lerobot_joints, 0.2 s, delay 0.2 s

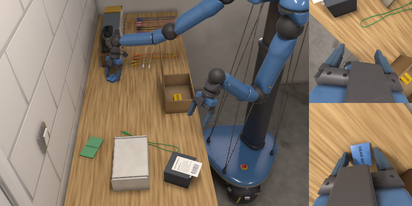R joints 30 49 39 18 -77 -61, 680 -486 879, 31 17 -93, 47 -88 0, 72. L joints -8 9 125 -8 -107 12, 528 181 994, 46 6 -88, 14 -99 0, 88. Torso joints 685. Base. Camera 1187 1032 2056, -34 -66 -67, -87 50 -5
{"right_j1.pos": 30.2, "right_j2.pos": 48.7, "right_j3.pos": 39.2, "right_j4.pos": 18.2, "right_j5.pos": -77.3, "right_j6.pos": -60.6, "right_grip.pos": 77, "left_j1.pos": -8.0, "left_j2.pos": 9.1, "left_j3.pos": 125.1, "left_j4.pos": -7.7, "left_j5.pos": -107.1, "left_j6.pos": 12.0, "left_grip.pos": 93, "t1.pos": 685.0, "forward.pos": 0.0, "left.pos": 0.0, "turn_left.pos": 0.0}

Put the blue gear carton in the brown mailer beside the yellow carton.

{"right_j1.pos": 30.2, "right_j2.pos": 49.3, "right_j3.pos": 37.5, "right_j4.pos": 18.3, "right_j5.pos": -76.2, "right_j6.pos": -60.9, "right_grip.pos": 72, "left_j1.pos": -8.1, "left_j2.pos": 9.1, "left_j3.pos": 125.1, "left_j4.pos": -7.7, "left_j5.pos": -107.1, "left_j6.pos": 12.0, "left_grip.pos": 93, "t1.pos": 685.0, "forward.pos": 0.0, "left.pos": 0.1, "turn_left.pos": 0.0}
